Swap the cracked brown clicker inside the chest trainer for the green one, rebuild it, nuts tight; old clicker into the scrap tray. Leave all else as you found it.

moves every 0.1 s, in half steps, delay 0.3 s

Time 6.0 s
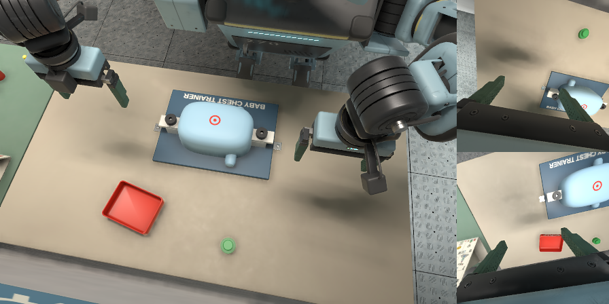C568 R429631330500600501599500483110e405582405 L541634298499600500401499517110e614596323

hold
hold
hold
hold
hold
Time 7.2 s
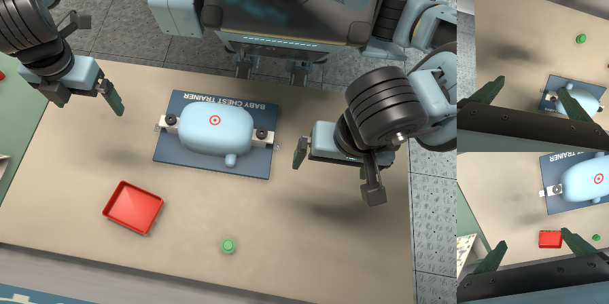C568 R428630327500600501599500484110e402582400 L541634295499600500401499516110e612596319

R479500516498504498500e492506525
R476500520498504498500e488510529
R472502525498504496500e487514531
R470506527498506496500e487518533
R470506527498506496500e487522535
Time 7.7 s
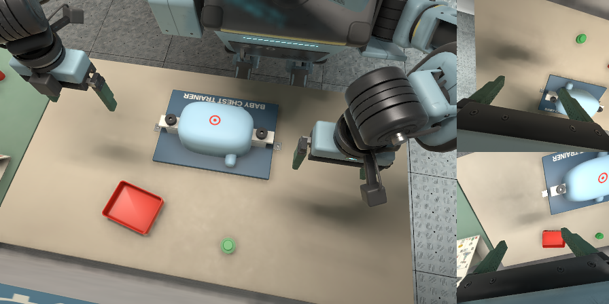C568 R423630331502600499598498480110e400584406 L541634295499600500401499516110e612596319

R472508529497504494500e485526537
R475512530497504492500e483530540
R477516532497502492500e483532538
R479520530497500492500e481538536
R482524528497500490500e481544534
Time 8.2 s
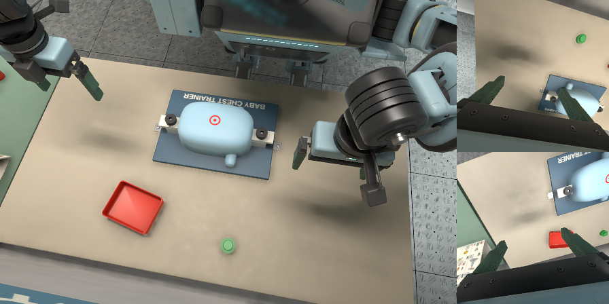C568 R415632338506600496597493476110e396591417 L541634295499600500401499516110e612596319

R488528525497498488500e483548530
R492528523497496488500e482550526
R500530518497494488500e482552520
R507534513497492488500
R513536511497488488500e484556505
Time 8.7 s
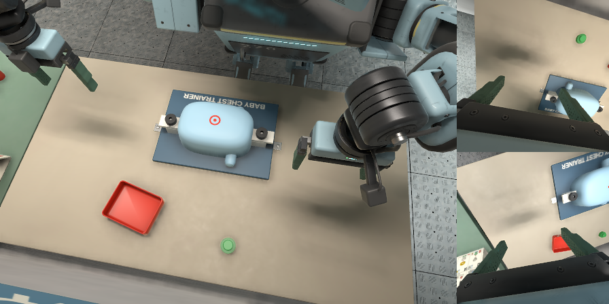C568 R411638346516598492596482477110e390604426 L541634295499600500401499516110e612596319

R519532506497486490500e484560497
R526532500495484490500e485558489
R532530495495480490500e486554483
R536528493495478490500e488552477
R541524490495476492500e489548467
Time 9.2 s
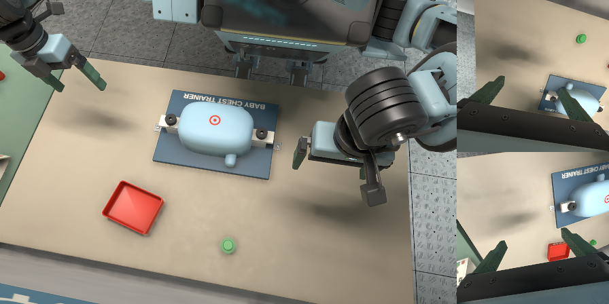C568 R414647349528596491595471487110e386619426 L541634295499600500401499516110e612596319

R545520488496474496500
R549518486496474498500
R549514486496474498500e496530452 Le500500500
R549510486496472500500e495520448
R549504488494470505500e497512448
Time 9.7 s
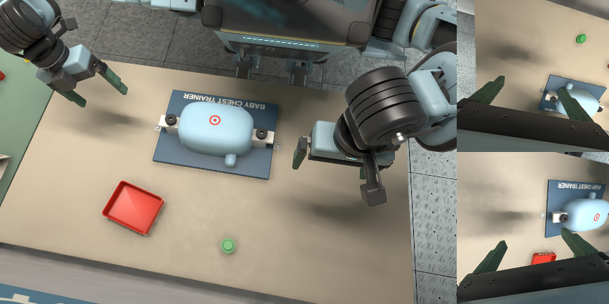C568 R425654347536593494593465510110e383632417 L541634295499600500401499516110e612596319

R549504490495470506500e499506448
R547502490495472506500e502500450
R545500492495472508500e504496449
R542498494495472510500e507488447
R538498495495474512500e508484451
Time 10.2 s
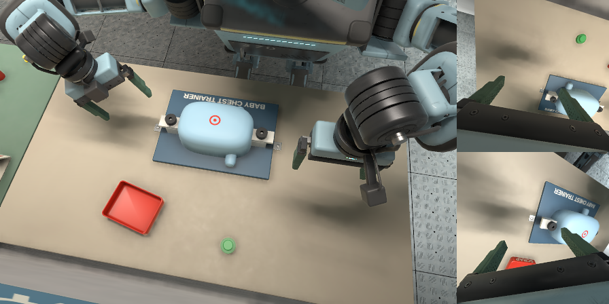C568 R439656343534594499588469537110e383635403 L541634295499600500401499516110e612596319

R532498495495476512500e508482457
R528498498495478512500e510480459
R526496500495480514500e509476463
R522496500497480514500e511472467 Le502500500
R518496500497482514500e512472471
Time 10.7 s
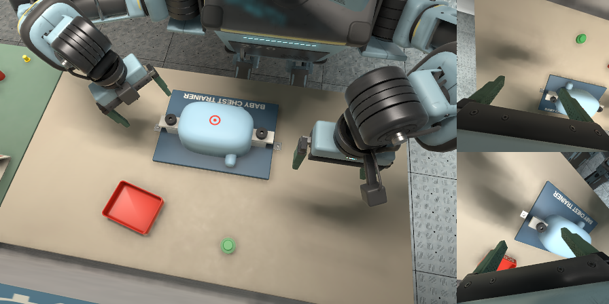C568 R449656342523597502578480559110e386631390 L541634295499600500401499516110e612596319

R514498501497486512500e510472479
R512498501497488512500e508476481
R510498501497488512500e508480481
R508498501499490510500e507482485
R504496502499492508500e505484492
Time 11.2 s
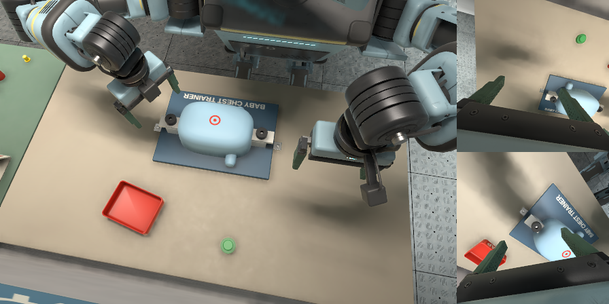C568 R454655342510600502569492572110e389623382 L541634295499600500401499516110e612596319

R504498502499494506500
R502498500498496504500
hold
R500500500500498502500
hold
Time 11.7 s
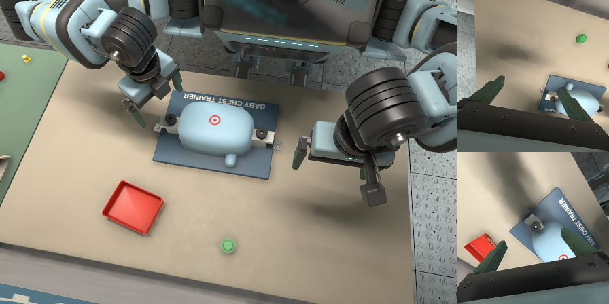C568 R456655343501600500563499578110e391620379 L541634295499600500401499516110e612596319

hold
hold
R502500502500500500460 L495506508500514500460
R502502502500500500460 L488512519500530500460
R502504502498500500460 L482516528500544500460
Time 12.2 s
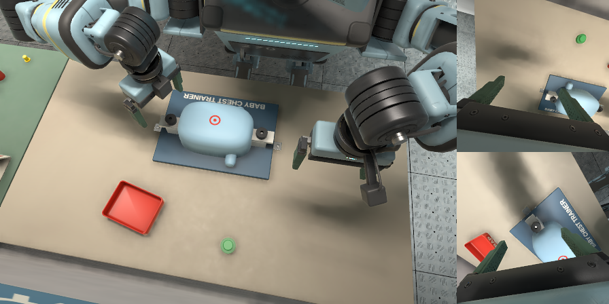C568 R456654342500600500562500578110e391619378 L541634295499600500401499516110e612596319

R502506502498500500460e499496506 L479518532500554500460e489506493
R502508502500500500460 L477520534500558500460
R500510502500500500471 L477522534500558500466
R500512502 L477522534500558500500
R500512500 L477520534500558500500
